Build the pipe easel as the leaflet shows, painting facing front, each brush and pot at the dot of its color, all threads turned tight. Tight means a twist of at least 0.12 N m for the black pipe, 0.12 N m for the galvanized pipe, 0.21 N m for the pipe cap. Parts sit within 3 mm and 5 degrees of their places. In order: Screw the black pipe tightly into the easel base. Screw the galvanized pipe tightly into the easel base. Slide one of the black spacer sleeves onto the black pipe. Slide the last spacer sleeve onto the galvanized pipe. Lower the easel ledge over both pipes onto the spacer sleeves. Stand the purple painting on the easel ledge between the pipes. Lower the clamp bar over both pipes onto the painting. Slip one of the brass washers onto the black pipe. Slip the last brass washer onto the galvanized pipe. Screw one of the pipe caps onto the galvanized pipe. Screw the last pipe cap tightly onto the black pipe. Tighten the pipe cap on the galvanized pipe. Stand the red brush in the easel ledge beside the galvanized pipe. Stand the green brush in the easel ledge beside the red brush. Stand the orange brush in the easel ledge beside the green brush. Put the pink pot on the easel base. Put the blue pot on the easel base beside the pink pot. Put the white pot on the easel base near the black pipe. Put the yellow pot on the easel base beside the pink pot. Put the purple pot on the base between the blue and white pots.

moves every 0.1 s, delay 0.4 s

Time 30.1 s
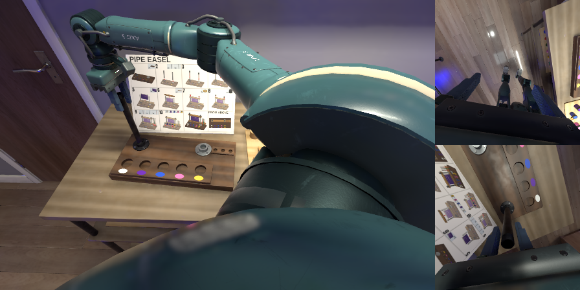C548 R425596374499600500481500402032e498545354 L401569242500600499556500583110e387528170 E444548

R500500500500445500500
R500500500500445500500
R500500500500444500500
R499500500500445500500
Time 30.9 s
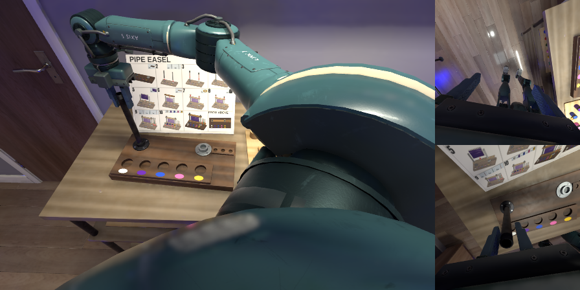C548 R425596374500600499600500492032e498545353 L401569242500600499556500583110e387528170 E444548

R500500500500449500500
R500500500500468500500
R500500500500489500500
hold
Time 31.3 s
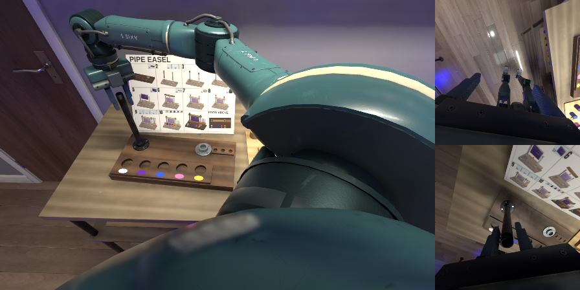C548 R425596374500600499573500568032e497545353 L401569242500600499556500583110e387528170 E444548

hold
R500500500500500500468
hold
hold
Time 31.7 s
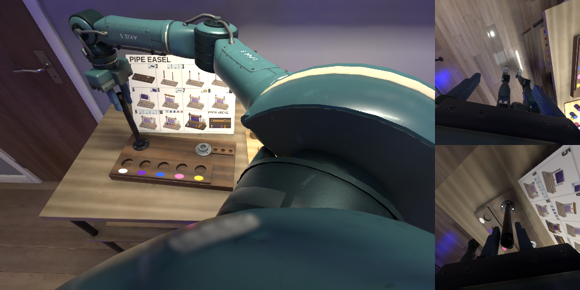C548 R425596374501600500541500591032e497545353 L401569242501600499556500583110e387528170 E444548

hold
hold
hold
R500500500500524500500e501497500
R500500500500547500500
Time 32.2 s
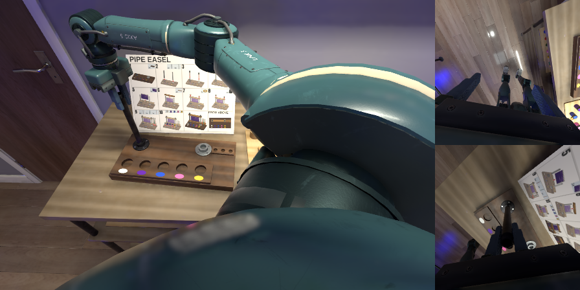C548 R425596374501600500541500591021e497545353 L401569242501600499556500583110e387528170 E444548

R500500500500554500500
R500500500500555500500
R500500500500555500500
R501500500500555500500
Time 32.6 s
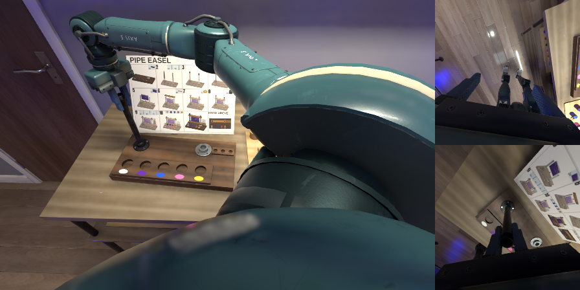C548 R425598374501600500562500578020e497546353 L401571242501600499556500583110e387529170 E444548

R501500501500555500500
R501500501499556499500
R501500500499556499500
R502500500500556500500
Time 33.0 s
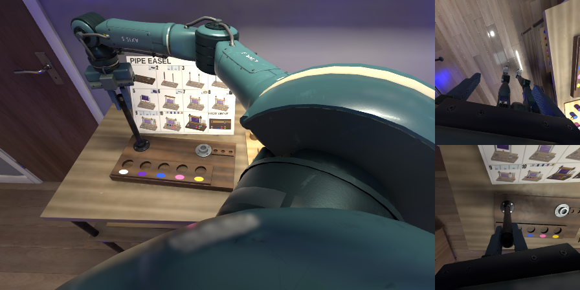C548 R425598374500600500600500507020e498546353 L401571242501600499556500583110e387529170 E444548

R502500500500555499500
R502500500499555499500
R502500500499556499500
R502500499499555499500e500496501
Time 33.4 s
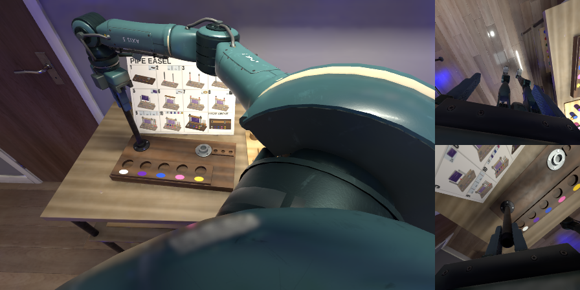C548 R425598374499600500571501430020e498546353 L401571242501600499556500583110e387529170 E444548

R502500499499555499500
R502500499499555499500
R502500499499555499500
R502500499499555499500
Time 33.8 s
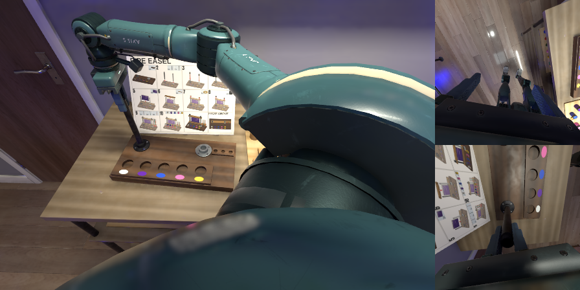C548 R425598374499600501496501400020e498547353 L401571242501600499556500583110e387528170 E444548

R501500498499555499500
R501500498499556499500
R501500498499555500500
R501500498499554500500
